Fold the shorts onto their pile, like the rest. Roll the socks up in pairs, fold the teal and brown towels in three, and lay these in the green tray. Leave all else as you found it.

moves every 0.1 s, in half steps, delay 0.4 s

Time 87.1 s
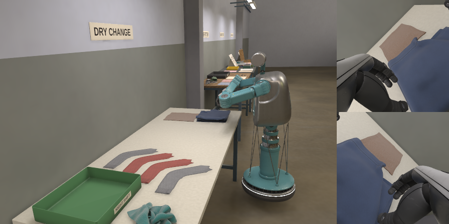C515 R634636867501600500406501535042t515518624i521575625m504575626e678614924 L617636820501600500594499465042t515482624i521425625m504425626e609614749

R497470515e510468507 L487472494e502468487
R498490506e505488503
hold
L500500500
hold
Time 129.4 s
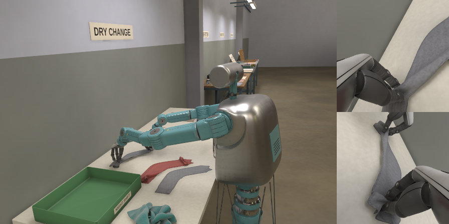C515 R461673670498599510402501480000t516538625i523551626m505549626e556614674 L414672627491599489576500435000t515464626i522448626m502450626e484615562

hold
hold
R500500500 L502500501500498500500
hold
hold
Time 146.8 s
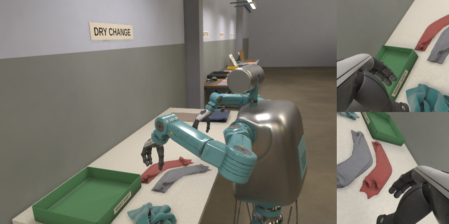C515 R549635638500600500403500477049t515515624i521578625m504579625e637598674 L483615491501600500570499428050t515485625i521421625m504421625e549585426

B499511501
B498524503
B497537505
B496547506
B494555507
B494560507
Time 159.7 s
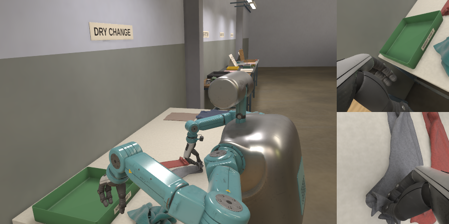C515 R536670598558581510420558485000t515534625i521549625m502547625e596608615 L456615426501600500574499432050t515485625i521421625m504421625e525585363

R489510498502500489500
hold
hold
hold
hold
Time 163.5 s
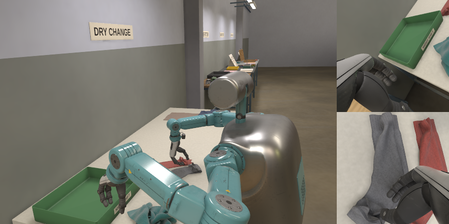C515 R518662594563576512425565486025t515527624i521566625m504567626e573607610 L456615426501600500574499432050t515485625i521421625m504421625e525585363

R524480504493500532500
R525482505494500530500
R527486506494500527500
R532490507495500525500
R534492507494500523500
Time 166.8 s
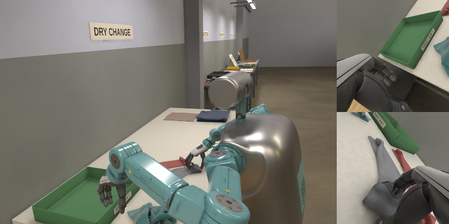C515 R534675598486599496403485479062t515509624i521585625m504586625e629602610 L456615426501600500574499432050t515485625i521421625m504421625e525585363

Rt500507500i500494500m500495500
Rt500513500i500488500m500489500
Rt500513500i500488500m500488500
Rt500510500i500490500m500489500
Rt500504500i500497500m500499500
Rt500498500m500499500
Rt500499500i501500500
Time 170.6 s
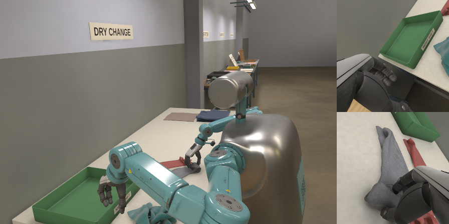C515 R532674598515599503404515477020t515529624i521564625m504565625e618606613 L456615426501600500574499432050t515485625i521421625m504421625e525585363

R491496496507498476500
R494498498
hold
hold
hold
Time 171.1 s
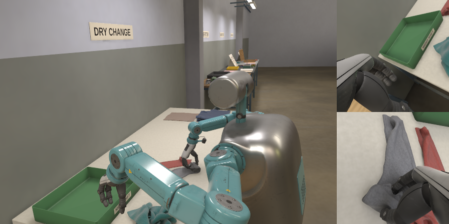C515 R531673597538592510411539477025t515527624i521567625m504567625e603608615 L456615426501600500574499432050t515485625i521421625m504421625e525585363

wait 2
R498498499t500498500i500502500m500502500
R494498498t500493500i500507500m500508500
R491496499t500488500i500511500m500512500
R491496499
R492496497
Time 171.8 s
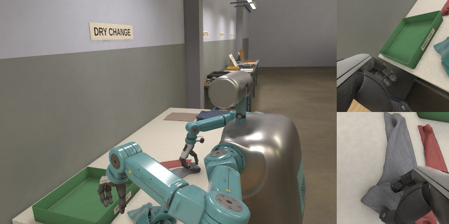C515 R530672597543590511413544477030t515524624i521569625m504569625e599608615 L456615426501600500574499432050t515485625i521421625m504421625e525585363

R492496497i500502500
R494496498
R494498498
R492498497
R492496497
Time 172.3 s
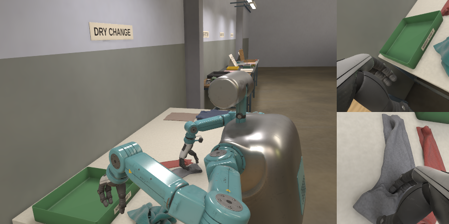C515 R528671597543590511413544477053t515512624i521580625m504581625e598609615 L456615426501600500574499432050t515485625i521421625m504421625e525585363

hold
hold
hold
hold
hold
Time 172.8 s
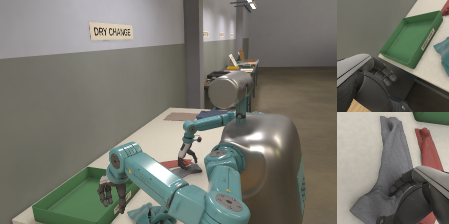C515 R526670596542590511413544477054t515512624i521581625m504581625e596609615 L456615426501600500574499432050t515485625i521421625m504421625e525585363

R501502498
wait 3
R496486499497500508500
R494472498495502518500
R496468499493502524500
R497472501492502529500
R502480501492502533500
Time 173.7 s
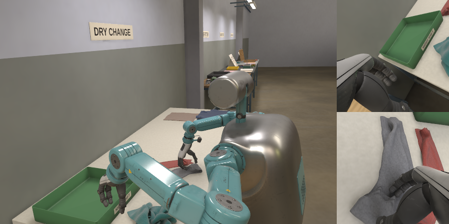C515 R527671596542590511413544477054t515512624i521581625m504581625e596609615 L456615426501600500574499432050t515485625i521421625m504421625e525585363

R508488503491502535500
R517492504491502535500
R523494506492502536500
R527496506492502536500
R532498507491502535500
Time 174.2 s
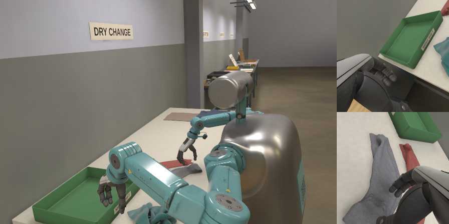C515 R525664596521598505405522476054t515512624i521581625m504581625e607606615 L456615426501600500574499432050t515485625i521421625m504421625e525585363

R533498508490500532500
R536498508491500530500
R533500508494502527500
R530502509494502523500
R519502508497502515500
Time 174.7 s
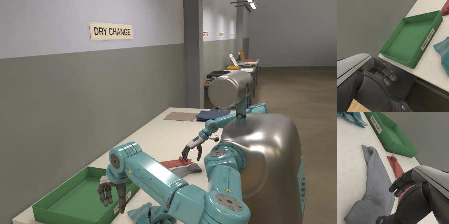C515 R531663597486599497404486478054t515512624i521581625m504581625e627600611 L456615426501600500574499432050t515485625i521421625m504421625e525585363

hold
hold
R500500500
hold
hold
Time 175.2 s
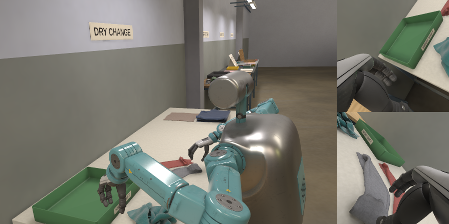C515 R537662599467594493408466480054t515512624i521581625m504581625e638594606 L456615426501600500574499432050t515485625i521421625m504421625e525585363

R498510499501500496500t500503500i500498500m500499500
R498522499502500494500t500505500i500495500m500496500
R498530499501500491500
R497532498501498491500t500503500i500498500m500499500
R496534499501498491500t501512499i500493499m500497500
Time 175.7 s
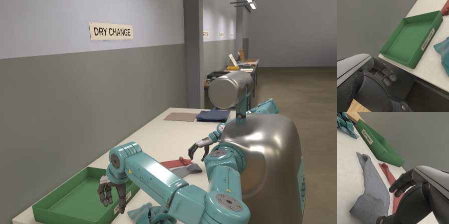C515 R537662599467594493408466480054t515512624i521581625m504581625e639594606 L456615426501600500574499432050t515485625i521421625m504421625e525585363

R497534501502500489500t500501500i500498500m500499500
R498530499503500492500t500508499i500494499m500496500
R497524498502500494500t500495501i500503501m500500501
R500516500t500496501
R500506500m500501500
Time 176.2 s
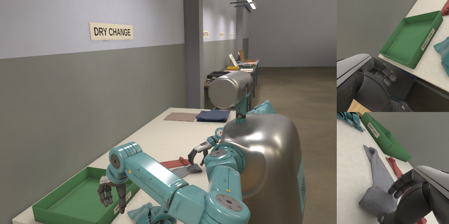C515 R536670598474596494406473479043t515519624i521575625m504578625e635597608 L456615426501600500574499432050t515485625i521421625m504421625e525585363

Ri500502500
hold
Rt500504500i500495500m500497500
Rt500506500i500494500m500495500
Ri500494500
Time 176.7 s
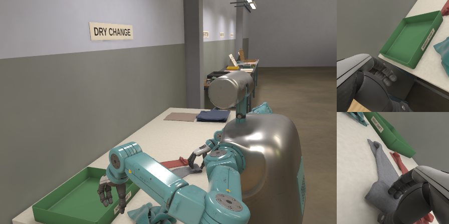C515 R536675598478597495405478479043t515518625i521576626m504576625e632600609 L456615426501600500574499432050t515485625i521421625m504421625e525585363

R502500501t500505500i500493500m500495500
R502502501t500505500i500493500m500495500
R502502501501500498500t500505500i500493500m500495500
R502502501t500505500i500493500m500495500
Rt500505500i500493500m500495500
R502502501t500505500i500492499m500495500
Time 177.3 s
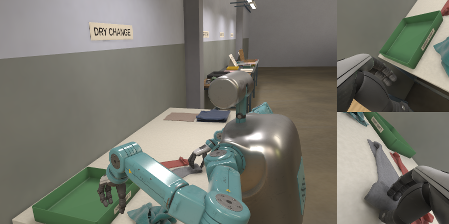C515 R536675598478597495405477479031t515524625i521569626m504571625e632600609 L456615426501600500574499432050t515485625i521421625m504421625e525585363

R503502499t499505500i500492499m500495500
R503502499t499505500i500493500m500495500
Rt500506500i500494500m500495500
R502502501t500506499i500492498m500494499
R502504501t500508499i500492497m500494499
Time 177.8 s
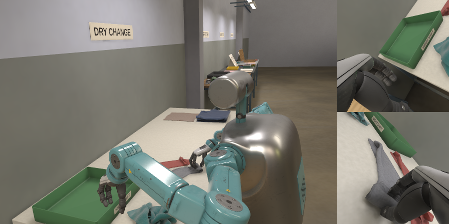C515 R537676599479598495405478479015t516531625i521559626m504563625e632600609 L456615425501600500574499432050t515485625i521421625m504421625e525585363

R502504501t500504499i499495499m500494500
R503504499i499497499m500495500
R504504501500500500500m500494500
Rt500506499m501498499
Rt501516495i499489496m501495497
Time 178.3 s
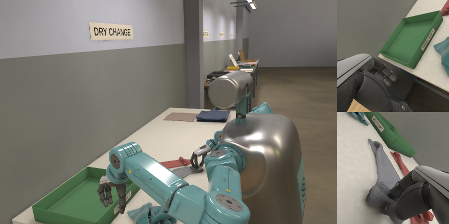C515 R537676599479598495405478479006t515534625i522553626m504557625e632600609 L456615425501600500574499432050t515485625i521421625m504421625e525585363

Rt502527490i498482493m501491495
Rt503533485i497477489m501489494
R500504500
hold
Rm500489495
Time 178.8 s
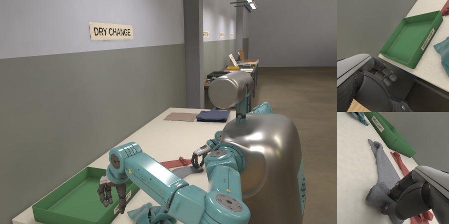C515 R537676599478597495405478479005t515534626i522553626m504554626e633599609 L456615425501600500574499432050t515485625i521421625m504421625e525585363

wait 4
R497498498500498493500
R495490497503498485500
R492486497505498479500
R489482498506498477500
R488482499507498476500
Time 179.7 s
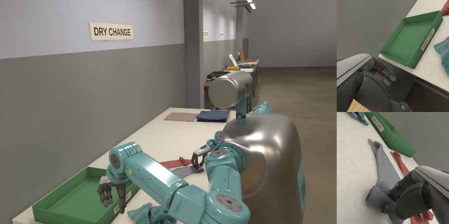C515 R537676599478598495405478479002t515535625i522553626m505553626e633599609 L456615425501600500574499432050t515485625i521421625m504421625e525585363

R487484498506498473500
R485486497508498471500e451512515
R483488496509496470500
R482490495510496468500
R480492494508498467500
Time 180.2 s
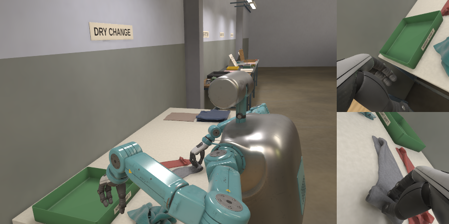C515 R536673598494600498403494477002t515535625i521552626m505553626e628601611 L456615426501600500574499432050t515485625i521421625m504421625e525585363

R478492493510498468500
R478494493510496468500
R477500494510496468500
R477504494510496468500
R478506493510496468500
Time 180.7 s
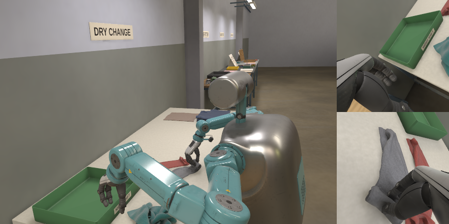C515 R533669597521598506406522475002t515535625i521552626m505552625e613605615 L456615426501600500574499432050t515485625i521421625m504421625e525585363

R478508493509496470500
R478510493510496471500m500491495
R480512494509496472500
R483514493510498475500
R485516494509498477500
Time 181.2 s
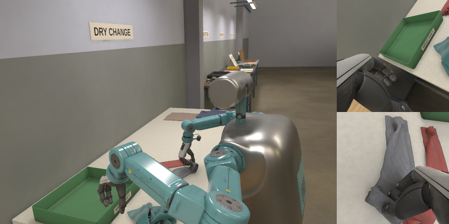C515 R528669596551585516419553475001t515535625i521551626m505552625e591608614 L456615426501600500574499432050t515485625i521421625m504421625e525585363

R486518495506498480500
R488518497507498483500
R492512497504498491500
hold
hold
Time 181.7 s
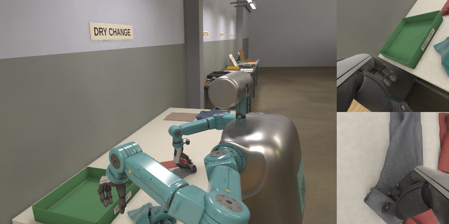C515 R524671595570568523436573478001t515535625i521551626m504552625e573611609 L456615426501600500574499432050t515485625i521421625m504421625e525585363

Rt504533485
hold
hold
hold
R502498501t504533486i498480491
R502496501t502524490i498488494m500497497
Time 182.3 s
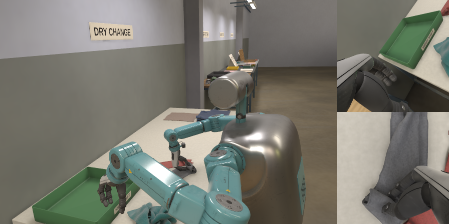C515 R522674594574562526442579480001t515535625i521551626m504552625e567612606 L456615426501600500574499432050t515485625i521421625m504421625e525585363

R503496502t501506497i500503499m500507500
R503496502t501494499i501514500m500512500
R502496501t501491500i502517501m500513501
R503496499t500489500i501513499m500511500
R503496499t500495500i500504499m500509500
R503498499t500499500m500507501
R502498501i500498500m500506501
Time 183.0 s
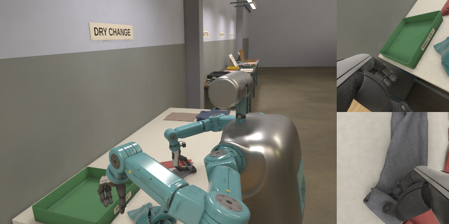C515 R523673595574562526442579480005t514536624i520555626m504556625e568612607 L456615426501600500574499432050t515485625i521421625m504421625e525585363

R503498502t500503500i500501500
Rt500507499i500499500m500501500
Rt501510498i500496499m500498500
Rt501512497i500493499m500496500
Rt501508498i500495499
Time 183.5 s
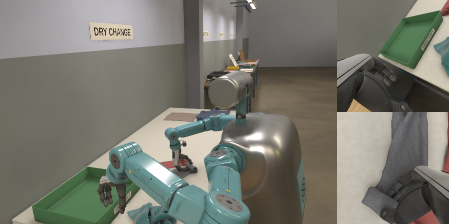C515 R524672595574562526442579480026t515527624i521567625m504567624e569611607 L456615426501600500574499432050t515485625i521421625m504421625e525585363

Rt500502500i500498500
Rt499498501i500501500m500499500
Rt499497501
Rt499497501i500501501
Rt500497501i500502501
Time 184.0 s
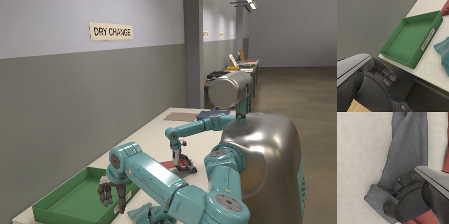C515 R524672595574562526442579480010t516539622i521562624m504565625e569611607 L456615426501600500574499432050t515485625i521421625m504421625e525585363

R498500499t500497501
R485498494m500500501
R471498490
R463498487
R463496487
R467488487498500506500t500494500i500501500m500501500
R471480490497500512500t500493500i500502500m500502500
R477464491494500520500e511478512
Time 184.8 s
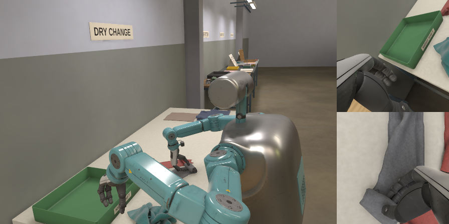C515 R520671594574562526442579480016t515534624i521564625m504565625e566611606 L456615426501600500574499432050t515485625i521421625m504421625e525585363

R485452494492500526500
R494458498488498531500
R502474501486496531500
R508484503485496533500
R509486504486498534500
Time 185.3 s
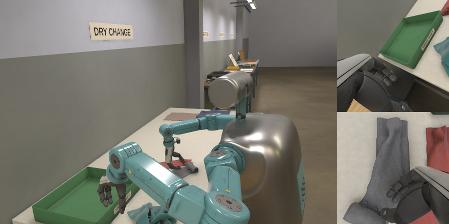C515 R512666591567570524434571477024t515527624i521566625m504566625e562609604 L456615426501600500574499432050t515485625i521421625m504421625e525585363

R511486505486498534500
R515488506486498534500
R519490508485496533500
R522492510485496533500
R525494510486498531500
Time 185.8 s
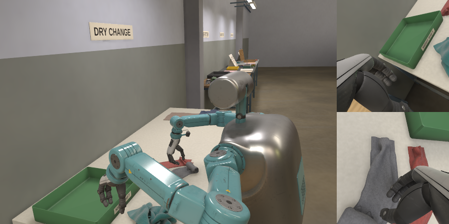C515 R512660591545588517418548469024t515527624i521566625m504567625e578608611 L456615426501600500574499432050t515485625i521421625m504421625e525585363

R529496510486498531500
R531496512487496530500
R534496514488496528500
R534498514489498526500
R534500514490498525500
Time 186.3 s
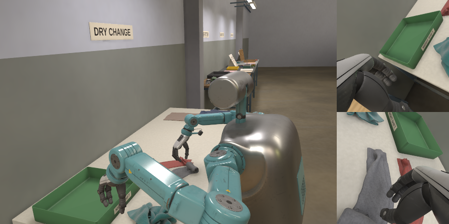C515 R516658592516599505409517462024t515527624i521566625m504567625e599608615 L456615426501600500574499432050t515485625i521421625m504421625e525585363

R534500514491498520500
R533500513493498517500
R519500508495500511500
hold
hold
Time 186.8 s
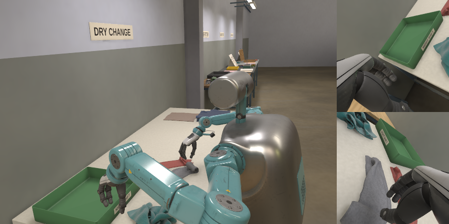C515 R523657595490599495409489459024t515527624i521566625m504567625e620604613 L456615426501600500574499432050t515485625i521421625m504421625e525585363

hold
R507510500499500504500t500497500i500503500m500503500
R513520502497502508500t500491500i500509500m500509500
R517530504495504511500t500489500i500511500m500511500
R515534503494506513500
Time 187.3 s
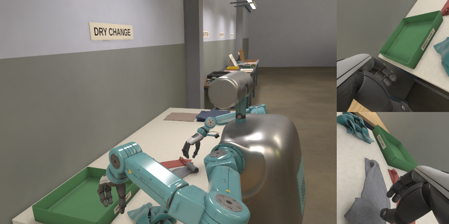C515 R527657597481598491411480460024t515527624i521566625m504567625e627601611 L456615426501600500574499432050t515485625i521421625m504421625e525585363

R512538503495506511500
R506538502497504508500
R502538501499502504500
R500538500
R502534501
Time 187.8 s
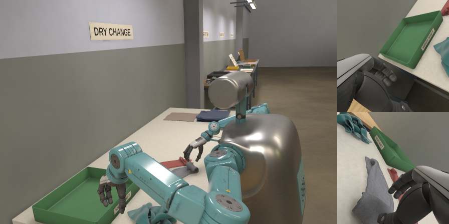C515 R530664597473596489412470464046t515517624i521577625m504577625e630600610 L456615426501600500574499432050t515485625i521421625m504421625e525585363

R502526501
R500514500
R500506500
hold
hold
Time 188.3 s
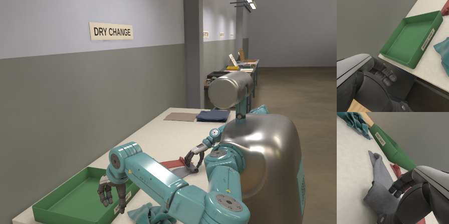C515 R531673597470595488412468465047t515516624i521578625m504578625e629604610 L456615426501600500574499432050t515485625i521421625m504421625e525585363

hold
Rt500503500i500498500m500497500
R501500498t500505500i500495500m500495500
Rm500495500
Rt500504500i500495500m500495500
R502502501t500503500i500495500m500495500
Rt500503500m500495500
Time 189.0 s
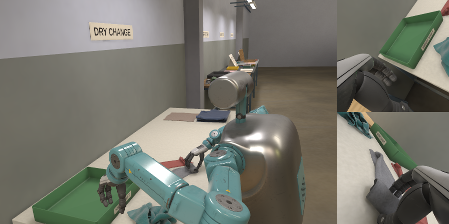C515 R531674597470595488412468465045t515517624i521577625m504577625e629605610 L456615426501600500574499432050t515485625i521421625m504421625e525585363

R502502501t500503500i500496500m500495500
Rt500503500i500496500m500495500
R500502500t500503500i500496500m500494500
R500502500t500503500i500495500m500494500
R502502501t500504500i500495500m500494499
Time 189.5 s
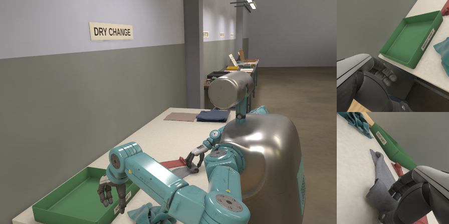C515 R531675597470595488412468465032t515522624i521569625m504569626e629605610 L456615426501600500574499432050t515485625i521421625m504421625e525585363

R502502501i500495500m500494499
Rt500504500i500495500m500494500
R500502500t499504500i500495500m500495500
R500504500t499504500i500495500m500495500
R502504501t500505500i500494500m500494499
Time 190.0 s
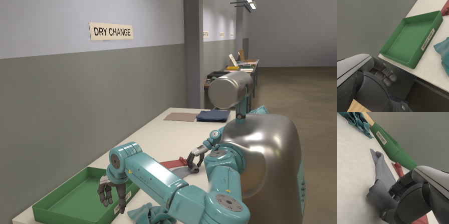C515 R531675597470595488412468465020t516527624i521563625m504561625e629605610 L456615426501600500574499432050t515485625i521421625m504421625e525585363

Rt500505500i500494500m500494499
R503504499t500506500i500493499m500493499
Rt500506500i500492499m500496499
Ri500493498m500499499
Ri499496499m500496499
